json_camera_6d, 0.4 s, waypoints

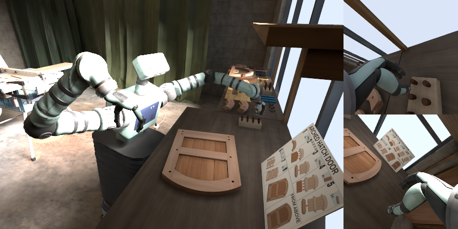R -133 35 610, -2 90 43, 96 14 -25, 59, tips 12 3 104, 18 75 105, 3 75 105. L 590 -5 1327, -1 90 43, -89 18 -41, 26, tips 13 -20 104, 20 -58 106, 5 -59 105. Base. Camera 641, 1 -90 -43
{"right": {"position": [-0.133, 0.035, 0.610], "rotation": [0.283, -0.407, 0.868, 0.959, 0.136, -0.248], "gripper": 0.059, "thumb": [0.012, 0.003, 0.104], "index": [0.018, 0.075, 0.105], "middle": [0.003, 0.075, 0.105]}, "left": {"position": [0.590, -0.005, 1.327], "rotation": [0.447, 0.393, -0.804, -0.895, 0.183, -0.408], "gripper": 0.026, "thumb": [0.013, -0.020, 0.104], "index": [0.020, -0.058, 0.106], "middle": [0.005, -0.059, 0.105]}, "base": [0.000, 0.000, 0.000]}

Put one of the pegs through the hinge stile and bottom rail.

{"right": {"position": [-0.134, 0.034, 0.610], "rotation": [0.283, -0.408, 0.868, 0.959, 0.136, -0.249], "gripper": 0.058, "thumb": [0.013, 0.003, 0.104], "index": [0.018, 0.075, 0.105], "middle": [0.004, 0.075, 0.105]}, "left": {"position": [0.590, -0.004, 1.323], "rotation": [0.444, 0.392, -0.806, -0.896, 0.182, -0.405], "gripper": 0.026, "thumb": [0.013, -0.021, 0.104], "index": [0.020, -0.057, 0.106], "middle": [0.005, -0.058, 0.105]}, "base": [0.000, 0.000, 0.000]}
